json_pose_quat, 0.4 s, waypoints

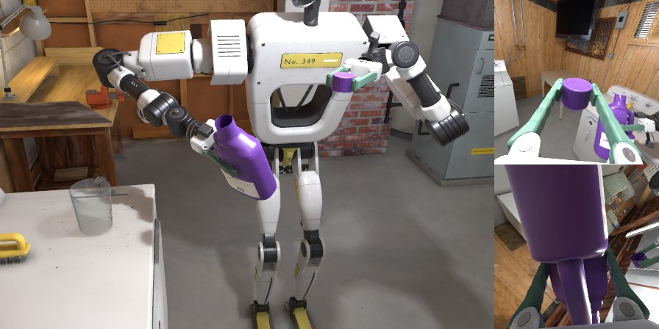R 466 -285 275, 68 70 -19, -56 68 47, 98. L 510 -36 501, 73 -69 0, -69 -73 0, 53. Camera 1567 -473 837, -87 16 -46, 17 99 2
{"right": {"position": [0.466, -0.285, 0.275], "rotation": [0.506, -0.116, 0.764, 0.383], "gripper": 0.098}, "left": {"position": [0.510, -0.036, 0.501], "rotation": [0.260, 0.656, -0.263, 0.658], "gripper": 0.053}}

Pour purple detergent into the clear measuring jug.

{"right": {"position": [0.425, -0.358, 0.265], "rotation": [0.481, -0.056, 0.766, 0.424], "gripper": 0.088}, "left": {"position": [0.508, -0.036, 0.501], "gripper": 0.043}}
